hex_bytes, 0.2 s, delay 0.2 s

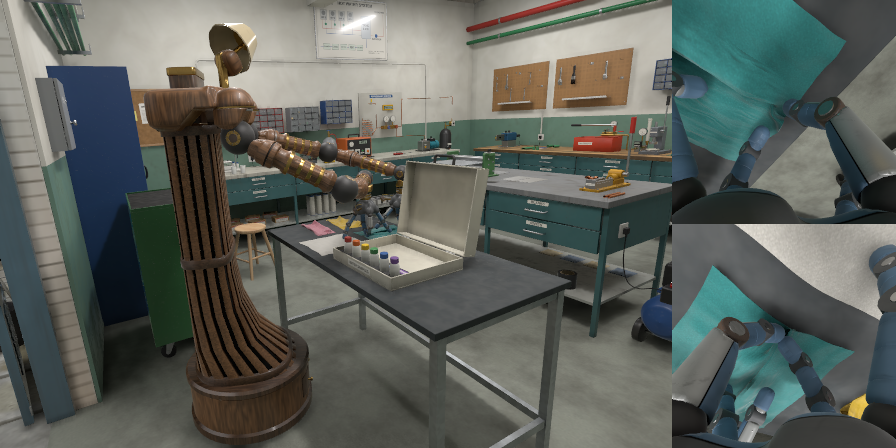R 126 574 1950, 0 100 0, -26 0 97, 0, tips 0 -12 176, 117 0 176, 0 4 171, -125 0 174. L 323 571 2044, 0 100 0, -29 0 96, 32, tips 0 12 179, 146 0 157, 0 -40 179, -143 0 161. Base. Camera 590, -1 26 97, 100 5 0

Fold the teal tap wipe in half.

7FC8047F0800800800FFF80080D7F98008008008008008008008008007FC802805800800800E078007CF807800800800800800800800800800800800800
